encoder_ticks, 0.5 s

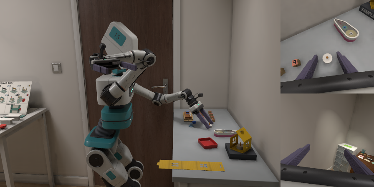R joints 131 -10 36 140 106 99 -95, 178 -554 1295, 64 -77 -7, -77 -64 0, 128. L joints 58 6 -51 75 -148 73 23, 667 -21 839, 58 -28 -76, -44 -90 0, 71. Torso joints 274. Base. Camera 354 -1542 1416, -9 97 -23, 100 9 -4
3541,1933,2454,3642,3249,3175,973,128,2713,2121,1470,2900,368,2876,2312,71,274,0,0,2048

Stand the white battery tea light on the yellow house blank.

3541,1933,2454,3642,3249,3175,973,128,2713,2121,1470,2900,368,2876,2312,27,274,0,0,2048
